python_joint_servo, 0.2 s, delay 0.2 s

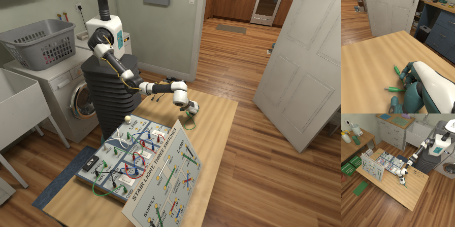R joints 48 22 60 50 -90 -16, 600 -307 42, -24 37 -90, 94 34 -11, 29, tips 16 16 109, 16 77 109, 6 43 74, -10 41 66, -21 39 60. Torso joints 367. Base. Camera 619 -1214 830, -11 73 -67, 99 17 3
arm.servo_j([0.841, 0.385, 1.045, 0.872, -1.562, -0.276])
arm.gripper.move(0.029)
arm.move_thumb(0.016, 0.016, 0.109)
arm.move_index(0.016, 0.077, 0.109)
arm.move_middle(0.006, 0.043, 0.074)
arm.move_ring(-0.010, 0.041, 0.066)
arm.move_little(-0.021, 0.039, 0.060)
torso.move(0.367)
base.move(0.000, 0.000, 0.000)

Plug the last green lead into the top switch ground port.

arm.servo_j([0.740, 0.432, 1.167, 0.967, -1.512, -0.270])
arm.gripper.move(0.011)
arm.move_thumb(0.018, 0.029, 0.106)
arm.move_index(0.018, 0.065, 0.108)
arm.move_ring(-0.010, 0.040, 0.065)
arm.move_little(-0.021, 0.039, 0.059)
